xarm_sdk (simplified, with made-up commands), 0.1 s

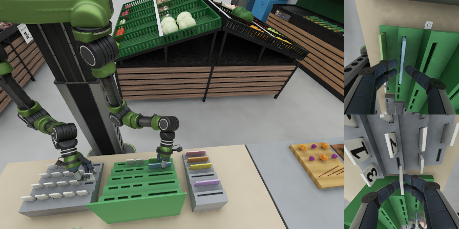R 406 116 955, 15 26 -95, -99 2 -15, 1, tips 0 -9 145, 12 9 146, -12 9 146. L 361 466 945, 1 -18 -98, 100 1 1, 15, tips 0 16 145, 12 -16 146, -12 -16 146. Base. Camera 763 442 1730, -68 11 -72, 10 99 5
right.set_servo_cartesian([405.8, 115.7, 954.7, -171.1, 15.2, -88.7])
right.set_gripper_position(10)
right.move_thumb(0.0, -9.1, 144.6)
right.move_index(11.5, 9.5, 146.4)
right.move_middle(-11.5, 9.4, 146.3)
left.set_servo_cartesian([360.6, 465.9, 945.5, 179.5, 10.1, 90.5])
left.set_gripper_position(100)
left.move_thumb(0.0, 15.9, 145.0)
left.move_index(11.5, -16.2, 146.3)
left.move_middle(-11.5, -16.0, 146.5)
base.move(0.0, 0.0, 0.0)

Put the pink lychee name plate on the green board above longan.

right.set_servo_cartesian([373.8, 151.8, 955.4, -173.3, 15.2, -88.8])
right.set_gripper_position(0)
right.move_thumb(0.0, -1.7, 141.3)
right.move_index(11.5, 2.7, 143.7)
right.move_middle(-11.5, 3.0, 143.7)
left.set_servo_cartesian([345.0, 507.8, 959.0, 178.5, 10.4, 90.8])
left.set_gripper_position(116)
left.move_thumb(0.0, 17.9, 145.0)
left.move_index(11.5, -16.3, 146.3)
left.move_middle(-11.5, -16.1, 146.5)
